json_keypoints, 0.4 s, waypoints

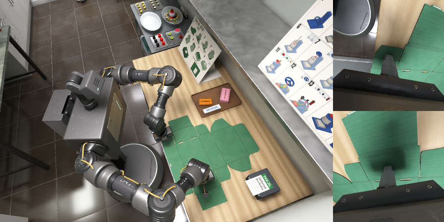R 592 -256 16, 17 6 -98, -92 -34 -18, 0. L 378 -5 15, 17 6 -98, 92 34 18, 0. Base. Camera 489 -530 1183, -9 53 -84, 100 2 -9
{"right": {"points": [571.6, -263.6, 133.7, 600.9, -252.7, 17.4, 582.4, -259.5, 13.9]}, "left": {"points": [357.8, -12.5, 133.4, 387.2, -1.7, 17.1, 368.7, -8.4, 13.5]}, "base": [0.0, 0.0, 0.000]}

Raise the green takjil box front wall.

{"right": {"points": [541.1, -254.5, 128.0, 570.7, -246.6, 11.5, 551.6, -251.6, 8.0]}, "left": {"points": [352.9, 16.2, 127.8, 382.6, 23.9, 11.3, 363.2, 18.9, 7.9]}}
